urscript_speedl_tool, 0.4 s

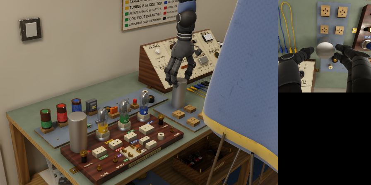R 198 534 1217, 1 100 -1, -74 0 -68, 65, tips 0 -45 177, 15 43 178, -15 43 178. Base. Camera 670, 2 44 90, 100 -4 0

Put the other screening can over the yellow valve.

speedl(in_tool([0.001, -0.001, 0.016, 0.00, 0.00, 0.00]), a=5)
rq_move(146)
set_thumb([0.000, 0.000, 0.000])
set_index([0.000, 0.000, 0.000])
set_middle([0.000, 0.000, 0.000])
set_base([0.000, 0.000, 0.000])
